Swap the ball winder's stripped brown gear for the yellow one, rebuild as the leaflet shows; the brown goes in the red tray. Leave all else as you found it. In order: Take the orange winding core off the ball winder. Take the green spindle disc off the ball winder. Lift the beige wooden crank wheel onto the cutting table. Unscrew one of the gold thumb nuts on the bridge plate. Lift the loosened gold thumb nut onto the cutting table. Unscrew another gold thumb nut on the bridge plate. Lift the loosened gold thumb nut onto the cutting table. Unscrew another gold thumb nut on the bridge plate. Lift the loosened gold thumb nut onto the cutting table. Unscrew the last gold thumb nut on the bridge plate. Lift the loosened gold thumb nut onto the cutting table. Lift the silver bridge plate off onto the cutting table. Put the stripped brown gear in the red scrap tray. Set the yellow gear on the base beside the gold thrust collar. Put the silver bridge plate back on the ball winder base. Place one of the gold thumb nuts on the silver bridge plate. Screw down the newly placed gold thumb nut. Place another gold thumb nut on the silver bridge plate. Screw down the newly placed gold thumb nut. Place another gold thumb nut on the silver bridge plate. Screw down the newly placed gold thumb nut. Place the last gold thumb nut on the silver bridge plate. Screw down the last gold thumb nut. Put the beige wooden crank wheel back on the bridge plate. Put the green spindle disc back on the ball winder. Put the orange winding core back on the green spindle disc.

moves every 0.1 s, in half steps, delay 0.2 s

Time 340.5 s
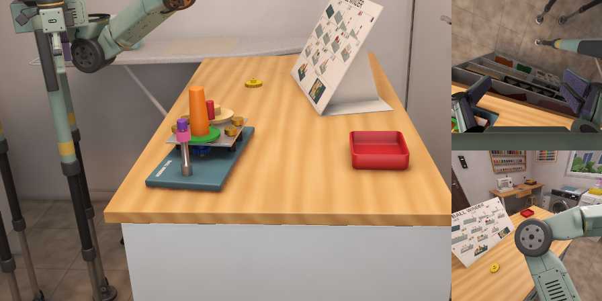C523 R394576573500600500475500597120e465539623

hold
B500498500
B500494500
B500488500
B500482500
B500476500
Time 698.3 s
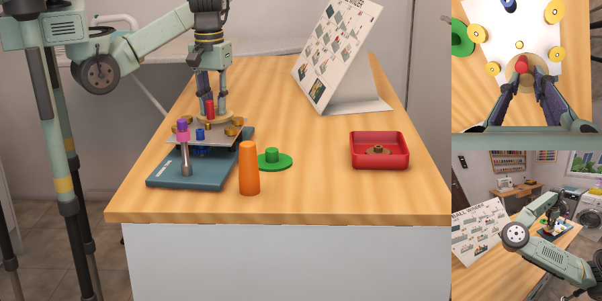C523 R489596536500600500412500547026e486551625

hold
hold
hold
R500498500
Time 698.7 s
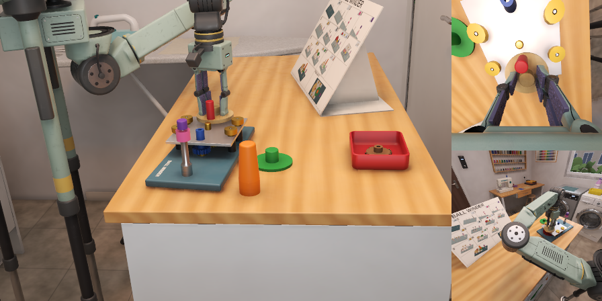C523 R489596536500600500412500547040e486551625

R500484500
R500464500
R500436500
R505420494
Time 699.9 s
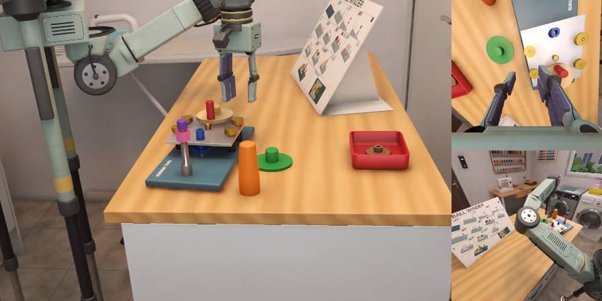C523 R505584517499600500412499547042e489545605

R551556441
R535554459
R520544480
R508532494
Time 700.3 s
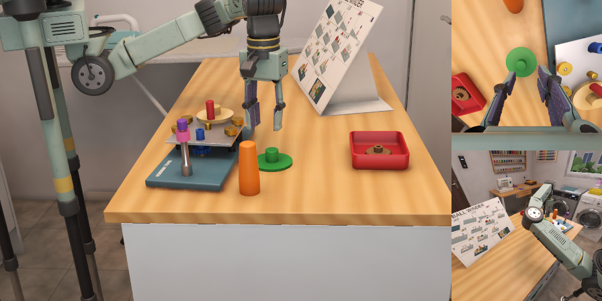C523 R517596504499600500412499547042e493552590

R501520498
R500512500
R500506500
R500504500
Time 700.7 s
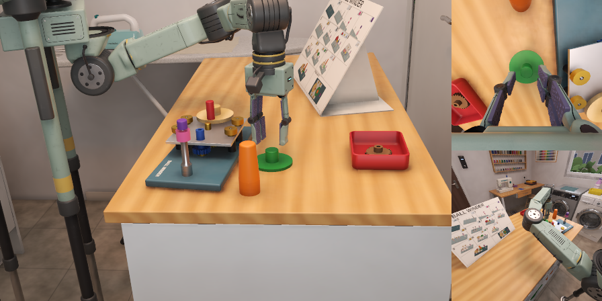C523 R518602502500600500412500547042e494555588

hold
hold
hold
R500518500
R500534500
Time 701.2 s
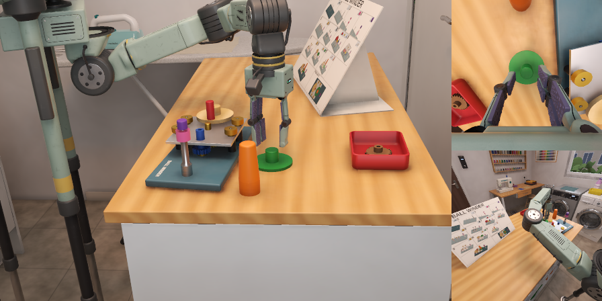C523 R518602502500600500412500547042e494556588

R502538501
R502530501
R500518500
R500510500
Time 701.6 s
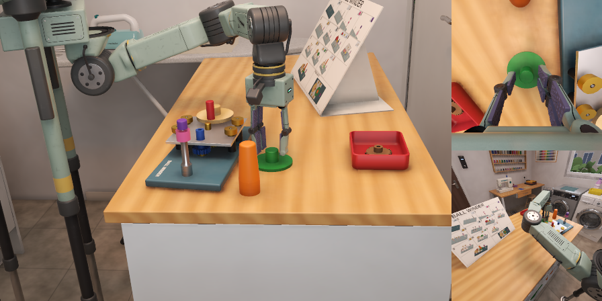C523 R518608502500600500412500547042e495558589

R500506500
hold
hold
hold
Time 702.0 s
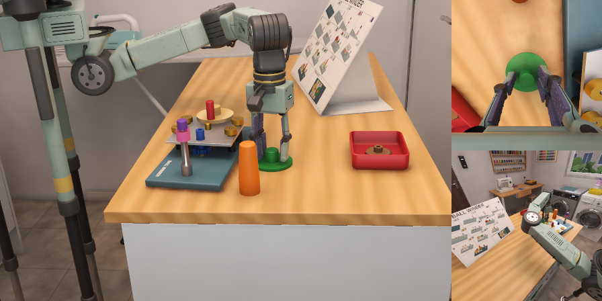C523 R518611502500600500412500547042e495560589

R500502500
R498502499502500501477
R498502499
hold
hold
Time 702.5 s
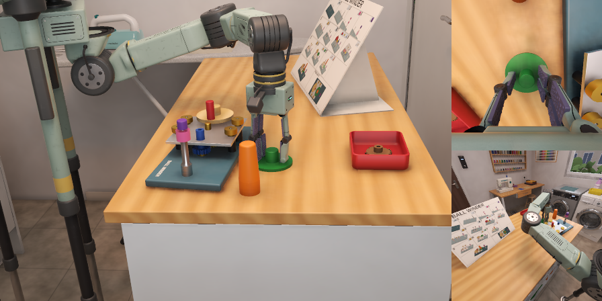C523 R518611502500600500412499547041e495560589

hold
hold
hold
R500500500500500500492
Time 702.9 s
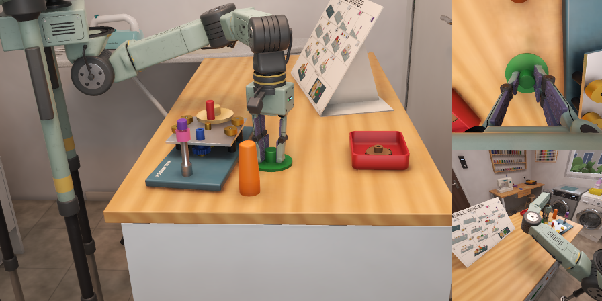C523 R518611502499600500412499547027e495560589

R500498500
R500482500498500499500
R500462500
R500434500498500496500
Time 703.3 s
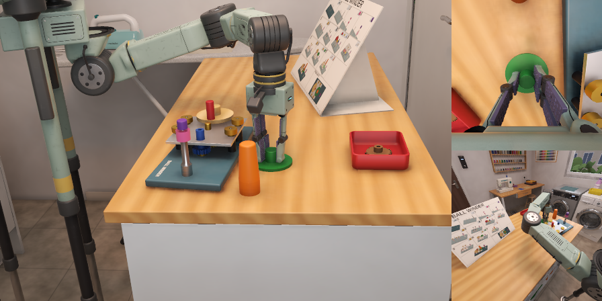C523 R518611502500600500412499547026e495560589

R494414500498500496500
R466420505498500496500
R437436512498500493500
R413454518498500493500
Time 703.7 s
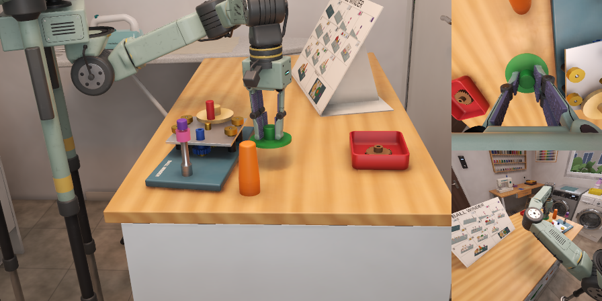C523 R517596502502600498412503547026e493554589

R404464520498500496500
R399472519498500499500
R401480517497500497500e500502518
R410500515498500496500e508518515
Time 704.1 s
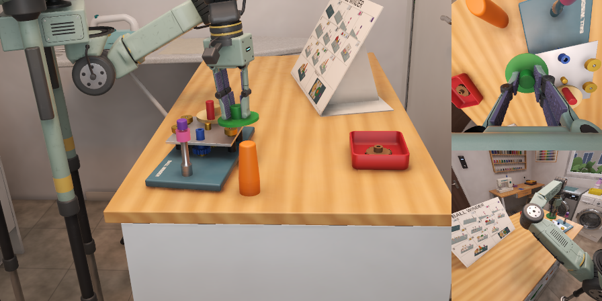C523 R499586506507600497412508547026e490545595

R429520515498500496500
R455530509
R479528503
R496520499
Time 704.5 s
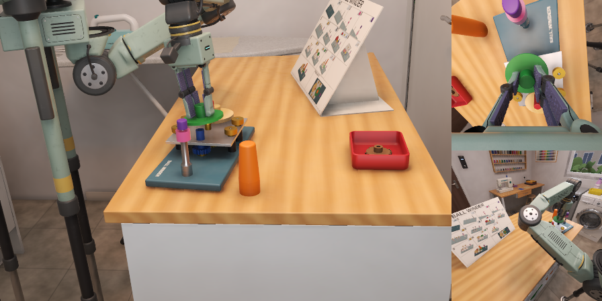C523 R482587509511599495412513547026e490546599

R500512500
R500506500
hold
hold
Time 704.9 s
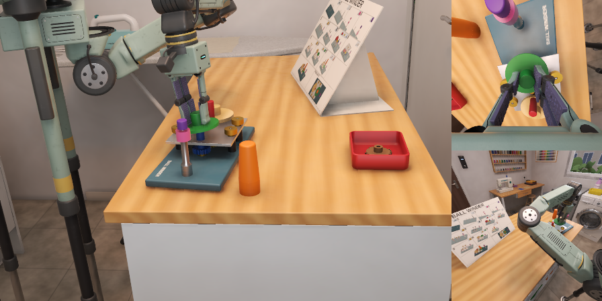C523 R480591510510599495412512547026e490547600

hold
R500500500
R501502498
R500504497
R498506499
R500506500
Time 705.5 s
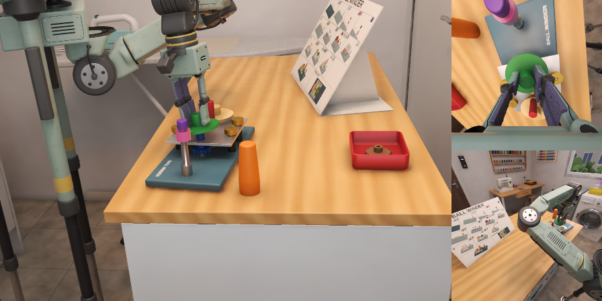C523 R480592509510599495412512547026e490547600

R503504500
R504500498
R505502497
R505502497500500503500
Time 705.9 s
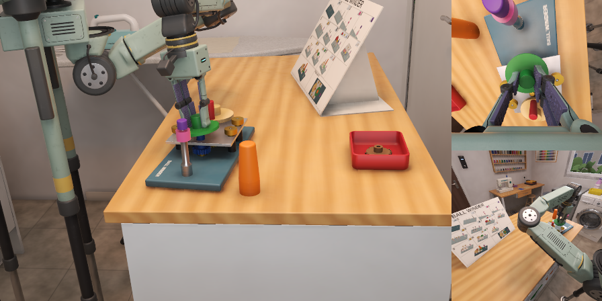C523 R480592509510599495412512547026e491548600

R504502498503500508500
R504502498505500512500
R504502498507500514500
R503504500506500511500
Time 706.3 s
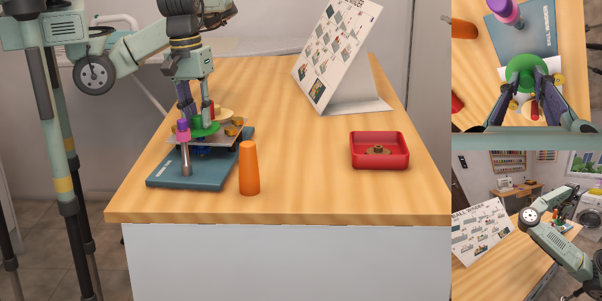C523 R481593509506600496412507547026e491549599

R500506500
R500508500
R500510500
R500512500
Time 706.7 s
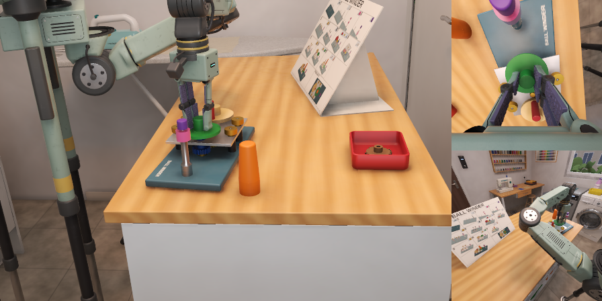C523 R482594508500600500412500547026e492550597

R500512500
R499510502
R500514500
R500518500
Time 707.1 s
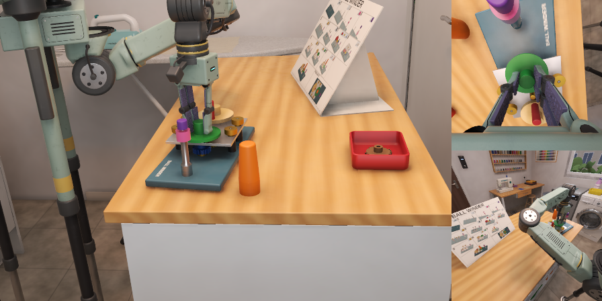C523 R481596508500600500412500547026e492551597

R500524500
R502528501
hold
hold
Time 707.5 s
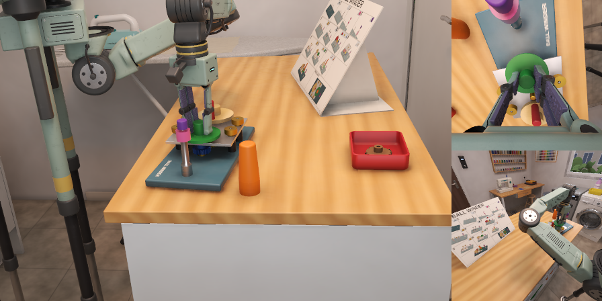C523 R481596508501600499412501547026e492551597

R500522500
R500512500
R500502500502500501516
R500500500
hold
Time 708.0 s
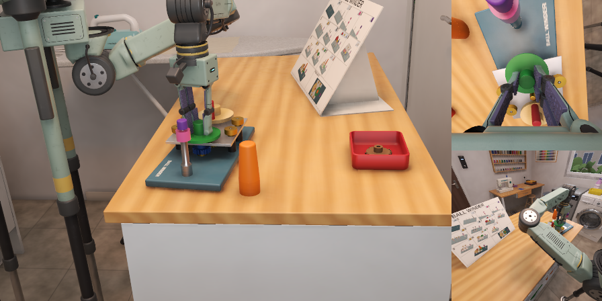C523 R481596508500600500412500547026e492551597

hold
hold
hold
R500498500500500500514
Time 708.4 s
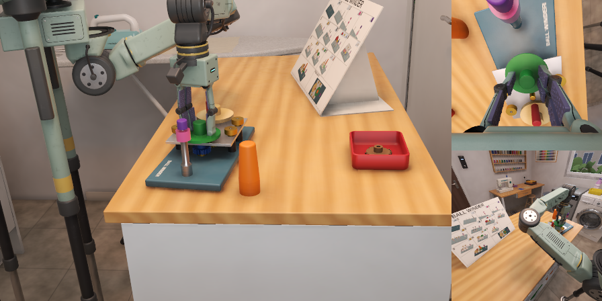C523 R481596508500600500412500547042e492551597

R500484500
R501466498
R505444494
R511434481
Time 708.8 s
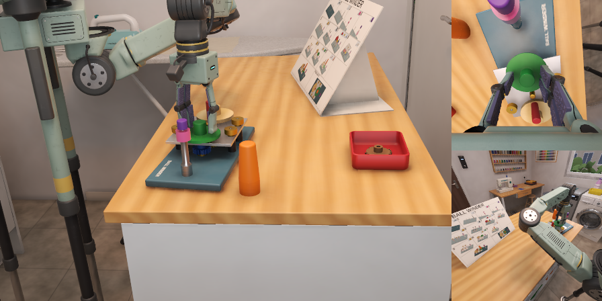C523 R481594508500600500412500547053e492551597

R529448454
R546476428
R555494418
R555500415
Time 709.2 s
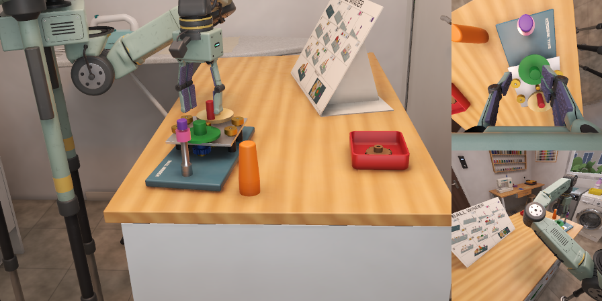C523 R486582502500600500412500547056e490546591

R556502416
R555504418
R547510427
R537514442
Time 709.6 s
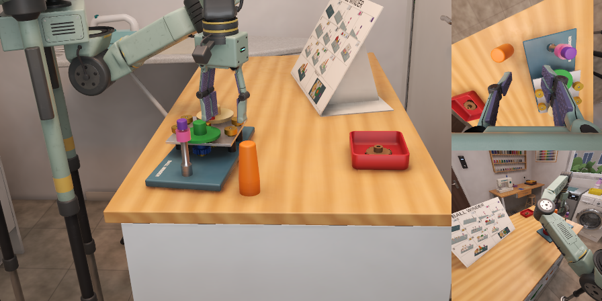C523 R498582484499600501412499547056e488547572

R525516461
R515514479
R509510489
R505506494
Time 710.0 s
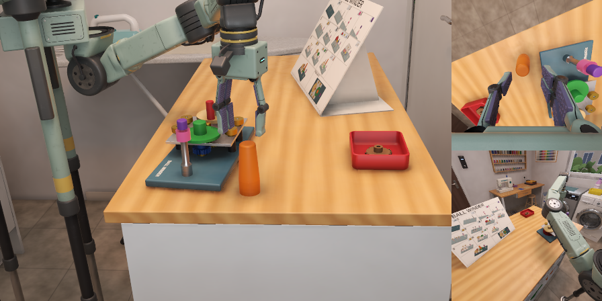C523 R504584473499600501412499547056e484550557

hold
R501502498
hold
hold
R501518498
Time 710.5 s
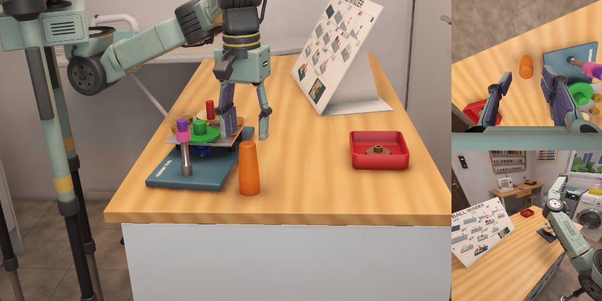C523 R505585472500600500412500547056e483550556

R501538498
R501560498
R500568500
R500556500
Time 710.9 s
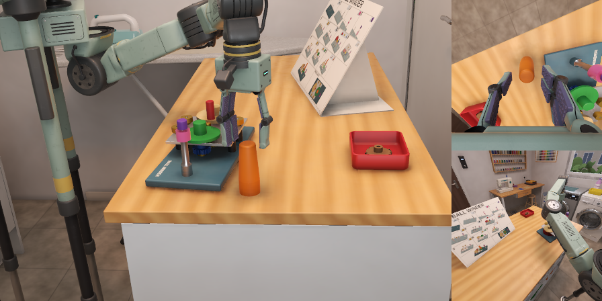C523 R505591472500600500412500547056e484552556

R503538500
R500520500
R500512500
hold
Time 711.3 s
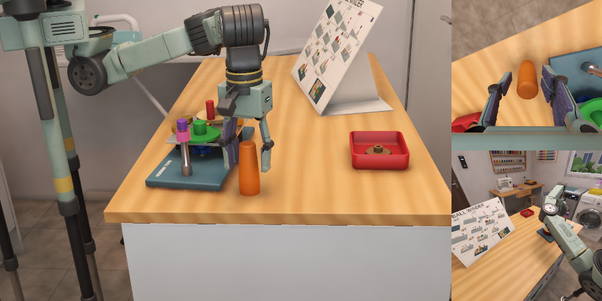C523 R506602472500600500412500547056e487557558

R500502500
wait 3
R500502500
R499502502500500500470
R499502502
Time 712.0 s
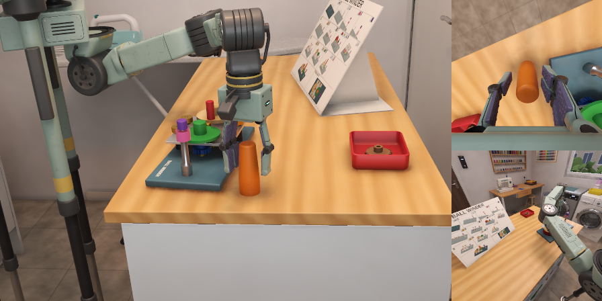C523 R506603472500600500412500547056e488558559

hold
hold
hold
hold
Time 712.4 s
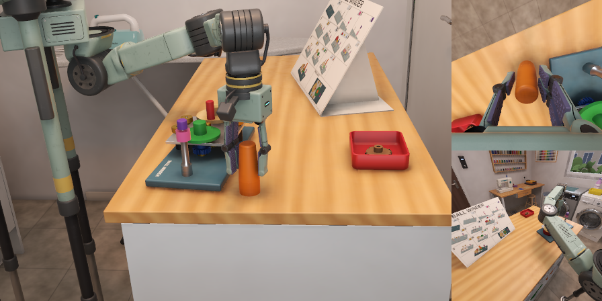C523 R505603472500600500412500547041e488558559

hold
hold
R500498500
R499482502
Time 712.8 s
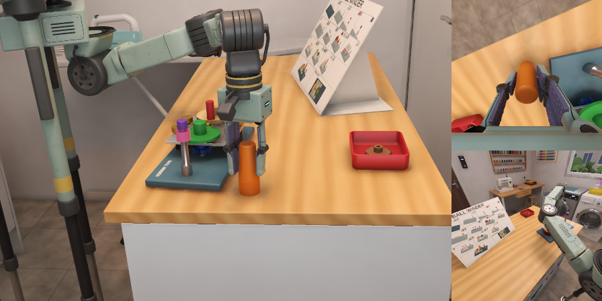C523 R505603472500600500412500547036e488558559

R495462506498500499500
R479446527498500496500
R464440551498500496500
R457432566498500496500
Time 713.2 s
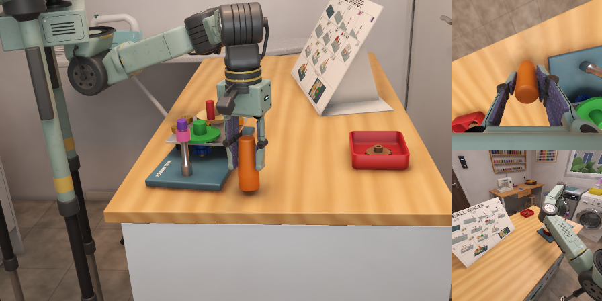C523 R505599472500600499412501547036e488556559

R453430570498500496500
R453432570498500496500
R452434572500500497500
R449440575500500497500
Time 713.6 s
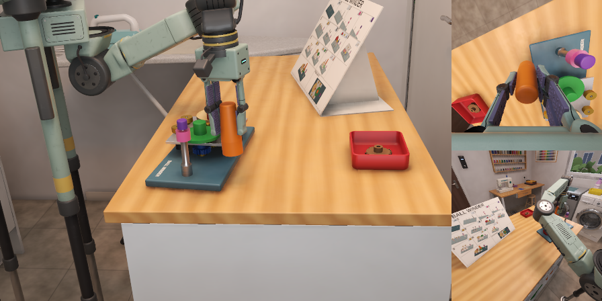C523 R497585485505600497412506547036e489547574

R448454576498500496500
R450484573498500496500
R457512563500500497500
R472528539500500500500
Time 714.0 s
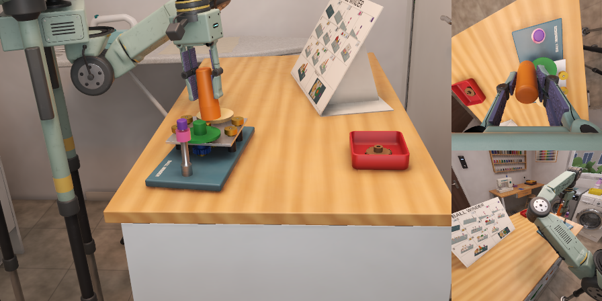C523 R486573501509599495412510547036e487539590

R487528518
R498522506e509516505
R502512501500500500500
R500506500
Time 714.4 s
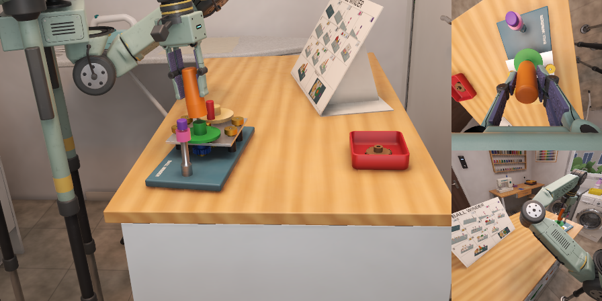C523 R479577510511599494412512547036e487540599

hold
hold
hold
R500502500
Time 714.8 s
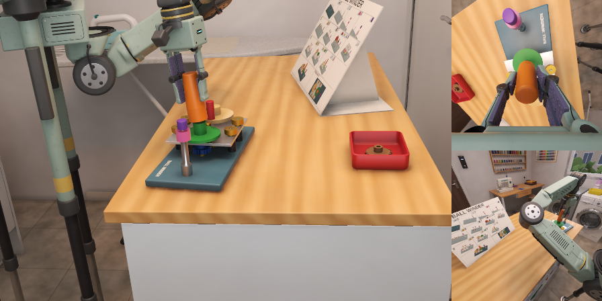C523 R480579510511599494412512547036e488542599

R500504500
R500508500
R500508500
R501506498
hold
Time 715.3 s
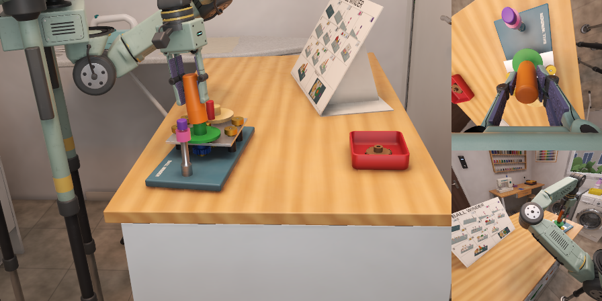C523 R480580510511599494412512547036e488542600

R503502497
R504502498
R505500497502500504500
R505500497503500508500
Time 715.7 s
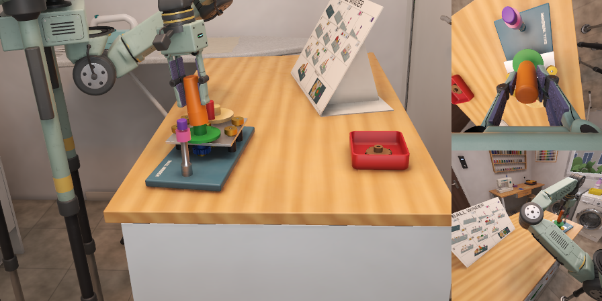C523 R480581509511599494412512547036e488542599

R508500497506500511500
R508500497507500514500
R505502497506500511500
R500506500
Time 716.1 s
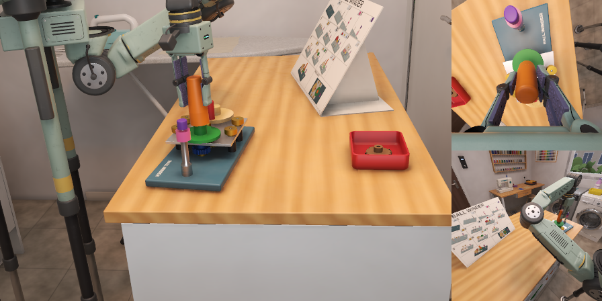C523 R481580509504600498412504547036e489543597

R497508500
R499510502
R500512500
R500512500
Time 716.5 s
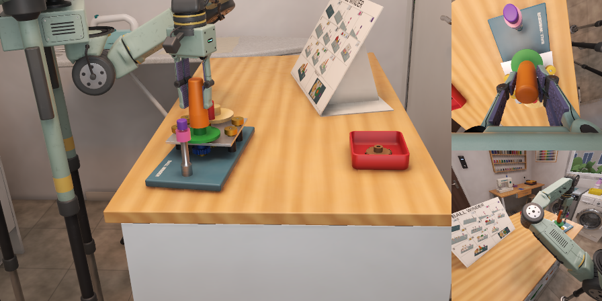C523 R481582509500600500412500547036e489545595

R500512500
R500512500
R500512500
R500510500
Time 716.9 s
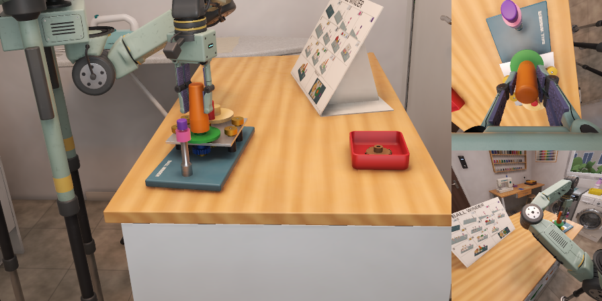C523 R481585509500600500412500547036e490546596

R500510500
R500512500
R503518500
R503522500
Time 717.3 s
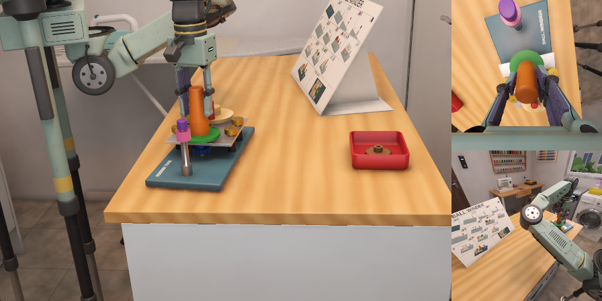C523 R481586509500600500412500547036e490546596

R503526500
R503528500
hold
hold
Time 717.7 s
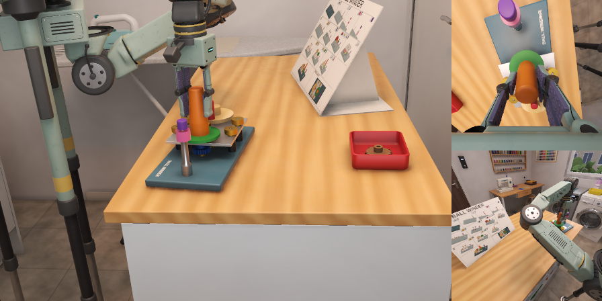C523 R481586509500600500412501547036e491547596

R503502500
hold
hold
hold
hold
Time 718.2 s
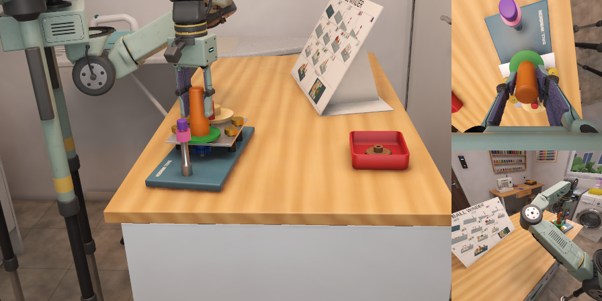C523 R482586509500600500412500547036e490547596

hold
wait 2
R500494500
R500488500
R500484500
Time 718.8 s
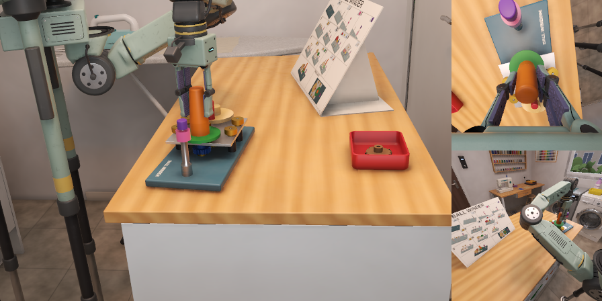C523 R481586509500600500412500547036e490547596

R500486500
R500490500
R500494500
R500496500
